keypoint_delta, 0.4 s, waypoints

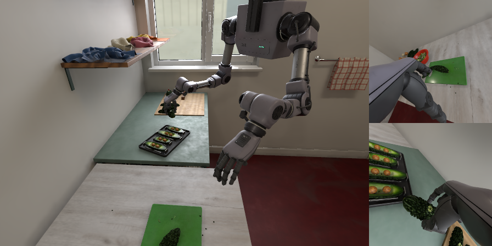R -116 583 1255, 0 100 1, -96 0 -28, 26, tips 14 19 124, 23 74 126, 5 45 63, -12 43 56, -28 40 51. L 144 435 483, 0 100 0, 86 0 51, 96, tips 15 12 123, 26 -105 124, 5 -106 125, -16 -106 122, -40 -102 103. Base. Camera 674, -1 47 88, 100 3 0

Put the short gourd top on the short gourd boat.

R504502403479501507523501490t502511498i499488498m500500500r500500500l500500500 L500500500
